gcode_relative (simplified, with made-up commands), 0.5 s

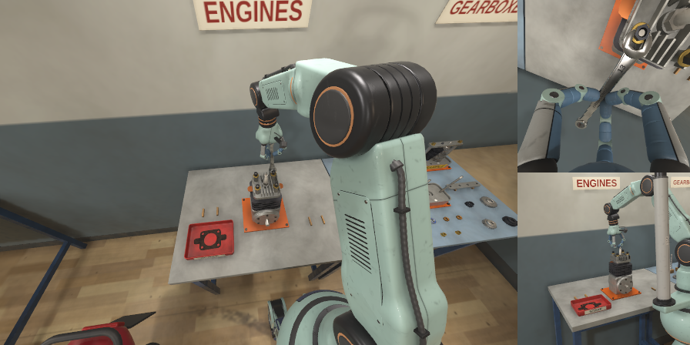R 537 82 257, -3 -11 -99, 14 98 -12, 7, tips 0 -15 136, 7 8 135, -6 7 135. Base. Head -8 50. Camera 47 199 744, 64 -9 -77, -14 -99 0

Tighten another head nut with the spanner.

G91 G1 X-8.0 Y-0.7 Z-0.8 A0.0 B0.0 C0.0 S0.3
